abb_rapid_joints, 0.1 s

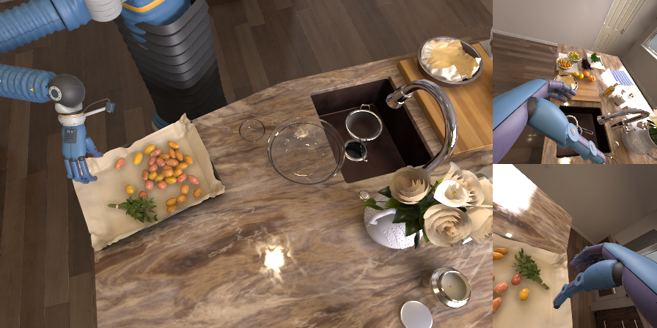R joints 80 116 -71 132 57 -85 79, 363 -730 1149, 5 -9 -99, 47 -88 11, 68, tips 15 1 143, 23 84 142, 6 84 142, -10 85 137. L joints 84 18 -37 96 35 -113 123, 817 64 1467, 56 -58 -59, -50 -80 32, 116, tips 15 27 139, 23 -111 142, 6 -111 142, -11 -112 137. Torso joints 429. Camera 997 -831 2027, -25 34 -91, 85 52 -4
T_ROB_R: MoveAbsJ [79.7,116.0,-71.2,131.7,57.1,-85.0,79.4], vmax, fine, tool0;
T_ROB_R: g_MoveTo 68.2;
T_ROB_R: Set_thumb [15.3,0.9,142.9];
T_ROB_R: Set_index [22.6,84.2,141.6];
T_ROB_R: Set_middle [6.2,84.0,141.9];
T_ROB_R: Set_ring [-10.5,84.8,137.3];
T_ROB_L: MoveAbsJ [83.8,18.5,-36.7,96.0,35.5,-112.7,123.2], vmax, fine, tool0;
T_ROB_L: g_MoveTo 116.2;
T_ROB_L: Set_thumb [15.1,26.8,138.8];
T_ROB_L: Set_index [23.0,-110.8,142.2];
T_ROB_L: Set_middle [6.0,-110.9,142.1];
T_ROB_L: Set_ring [-10.5,-111.6,137.4];
Set_torso [429.0];

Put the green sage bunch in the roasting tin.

T_ROB_R: MoveAbsJ [79.7,115.9,-70.7,131.7,57.6,-85.3,79.1], vmax, fine, tool0;
T_ROB_R: g_MoveTo 68.0;
T_ROB_R: Set_thumb [15.2,-0.3,142.1];
T_ROB_R: Set_index [22.6,84.3,141.7];
T_ROB_R: Set_middle [6.1,84.2,141.9];
T_ROB_R: Set_ring [-10.4,85.0,137.3];
